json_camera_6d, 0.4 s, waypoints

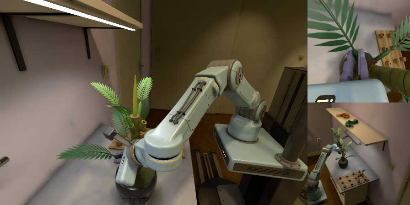R -107 168 454, -67 34 66, 17 -79 59, 11. Base. Camera 1313, 3 -92 -38
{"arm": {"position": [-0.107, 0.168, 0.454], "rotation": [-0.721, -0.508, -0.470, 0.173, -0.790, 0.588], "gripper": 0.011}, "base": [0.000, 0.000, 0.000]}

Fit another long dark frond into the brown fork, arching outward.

{"arm": {"position": [-0.102, 0.174, 0.460], "rotation": [-0.723, -0.507, -0.469, 0.172, -0.790, 0.588], "gripper": 0.000}, "base": [0.000, 0.000, 0.000]}
